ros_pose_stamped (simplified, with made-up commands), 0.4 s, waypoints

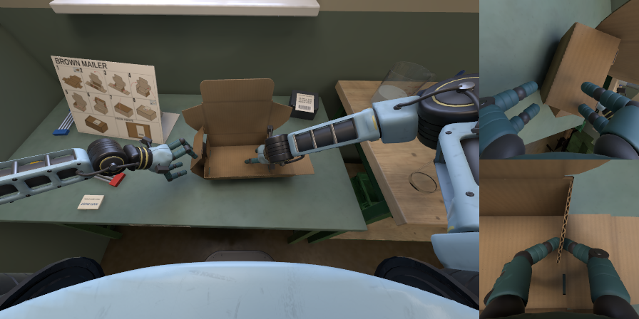R 496 -103 19, 48 0 -87, 4 -100 2, 0, tips 20 -4 130, 19 8 130, -19 72 128, -19 -76 123. L 426 168 98, 40 -60 -69, 39 -58 72, 57, tips 19 37 119, 19 -36 119, -19 -37 119, -19 36 119. Base. Head 0 57. Camera 121 1 578, 54 0 -84, 0 -100 0
right_pose: {position: {x: 0.4959, y: -0.1027, z: 0.0192}, orientation: {x: 0.968, y: 0.023, z: 0.250, w: 0.004}}
right_gripper: {position: 0.0000}
right_thumb: {thumb_x: 0.0198, thumb_y: -0.0041, thumb_z: 0.1298}
right_index: {index_x: 0.0186, index_y: 0.0080, index_z: 0.1304}
right_middle: {middle_x: -0.0186, middle_y: 0.0718, middle_z: 0.1279}
right_ring: {ring_x: -0.0186, ring_y: -0.0758, ring_z: 0.1234}
left_pose: {position: {x: 0.4260, y: 0.1680, z: 0.0976}, orientation: {x: 0.881, y: 0.266, z: 0.112, w: 0.375}}
left_gripper: {position: 0.0570}
left_thumb: {thumb_x: 0.0186, thumb_y: 0.0368, thumb_z: 0.1191}
left_index: {index_x: 0.0186, index_y: -0.0365, index_z: 0.1191}
left_middle: {middle_x: -0.0186, middle_y: -0.0366, middle_z: 0.1186}
left_ring: {ring_x: -0.0186, ring_y: 0.0365, ring_z: 0.1190}
base: {forward: 0.0000, left: 0.0000, turn_left: 0.000}
head: {pan: -0.001, tilt: 0.998}

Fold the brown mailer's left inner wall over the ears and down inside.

right_pose: {position: {x: 0.4969, y: -0.1028, z: 0.0136}, orientation: {x: 0.969, y: 0.020, z: 0.245, w: -0.002}}
right_thumb: {thumb_x: 0.0185, thumb_y: 0.0200, thumb_z: 0.1145}
right_index: {index_x: 0.0186, index_y: -0.0301, index_z: 0.0998}
right_middle: {middle_x: -0.0186, middle_y: 0.0633, middle_z: 0.1315}
right_ring: {ring_x: -0.0186, ring_y: -0.0756, ring_z: 0.1235}
left_pose: {position: {x: 0.4073, y: 0.1246, z: 0.0966}, orientation: {x: 0.839, y: 0.394, z: 0.159, w: 0.340}}
left_gripper: {position: 0.0577}
left_thumb: {thumb_x: 0.0186, thumb_y: 0.0368, thumb_z: 0.1192}
left_middle: {middle_x: -0.0186, middle_y: -0.0373, middle_z: 0.1185}
left_ring: {ring_x: -0.0186, ring_y: 0.0373, ring_z: 0.1183}
head: {pan: 0.000, tilt: 0.998}
